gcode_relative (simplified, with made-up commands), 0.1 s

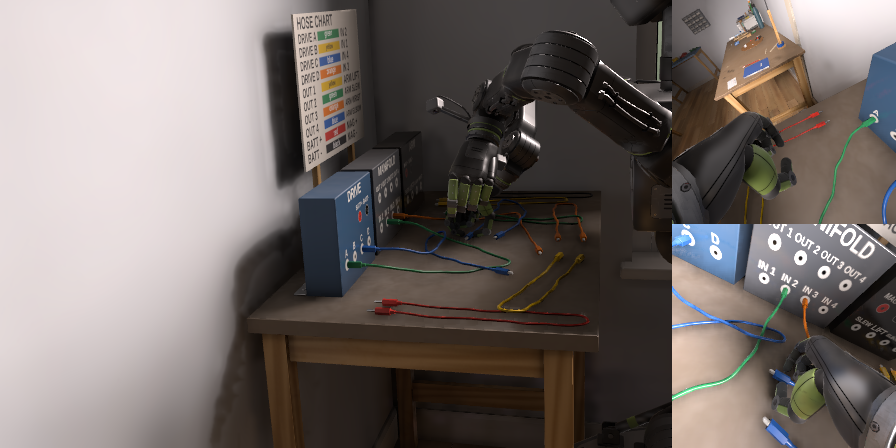R 429 -41 -1, 2 18 -98, 99 -13 0, 8, tips 17 30 107, 18 62 108, 6 43 70, -10 40 62, -21 40 56. L 399 283 137, 24 0 -97, 1 -100 0, 9, tips 18 -30 107, 18 -64 108, 7 -43 74, -10 -40 66, -21 -39 59. Base. Camera 142 1651 504, 32 -91 -26, -95 -31 -7

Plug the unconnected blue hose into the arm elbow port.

T1 G91 G1 X0.0 Y0.0 Z0.0 A0.0 B0.0 C0.0 S7.2
T1 M100 (middle) 0.0 -0.1 2.9
T2 G91 G1 X0.0 Y0.0 Z0.0 A0.0 B0.0 C0.0 S9.0
